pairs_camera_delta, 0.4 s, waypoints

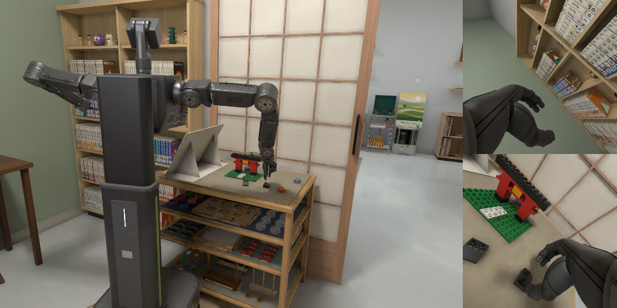R 184 118 1562, -2 97 25, 36 -22 90, 41, tips 12 13 104, 20 66 105, 5 66 105, -8 33 55, -18 32 49. L -886 -259 1802, -36 52 78, 32 85 -42, 41, tips 13 -12 104, 20 -66 105, 5 -66 105, -8 -33 55, -18 -33 50. Base. Camera 578, 3 -97 -25

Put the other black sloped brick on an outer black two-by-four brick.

R: position x=-1 y=+41 z=+11 grip=+1 thumb thumb_x=+0 thumb_y=+0 thumb_z=+0 index index_x=+0 index_y=+0 index_z=+0 middle middle_x=+0 middle_y=+0 middle_z=+0 ring ring_x=+0 ring_y=+0 ring_z=+0 little little_x=+0 little_y=+0 little_z=+0 | L: position x=+0 y=+0 z=+0 grip=+1 thumb thumb_x=+0 thumb_y=+0 thumb_z=+0 little little_x=+1 little_y=+0 little_z=+0 | base forward=+0 left=+0 turn_left=+0.0
